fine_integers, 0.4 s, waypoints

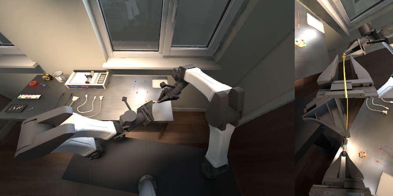R 374 -17 206, -28 49 -83, 88 48 -1, 13. L 344 40 219, 73 -66 -18, -14 -41 90, 35. Camera 26 10 716, 58 8 -81, 14 -99 0
37444,-1690,20587,-13217,-22315,-4007,1255,34448,3963,21898,18004,3924,9009,3500

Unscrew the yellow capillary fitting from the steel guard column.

37528,-1816,20546,-13239,-22336,-4001,255,34545,3639,21779,17984,3929,9027,0
